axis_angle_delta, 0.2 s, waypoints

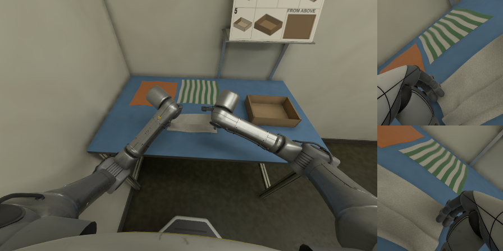R 639 -89 846, -12 0 -99, 99 0 -12, 56, tips 13 15 134, 25 87 135, 7 87 135, -11 87 131. L 640 148 846, -12 0 -99, -99 -1 12, 57, tips 13 -14 134, 25 -87 135, 6 -87 135, -11 -87 132. Base. Head 5 50. Camera 133 6 1414, 64 6 -77, 9 -100 0

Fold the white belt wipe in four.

right position: 0.1 0.0 1.9; rotation: 0.00 -1.00 0.10 5.3; gripper: 5.6; thumb: 0.0 0.0 -0.1; index: 0.0 0.0 0.0; middle: 0.0 0.0 0.0; ring: 0.0 0.0 0.0
left position: 0.1 0.1 1.9; rotation: -0.02 -1.00 -0.01 5.2; gripper: 5.6; thumb: 0.0 -0.1 0.0; index: 0.0 0.0 0.0; middle: 0.0 0.1 0.0; ring: 0.0 0.0 0.0
base: 0.0 0.0 0.0
head: 0.2 -0.7
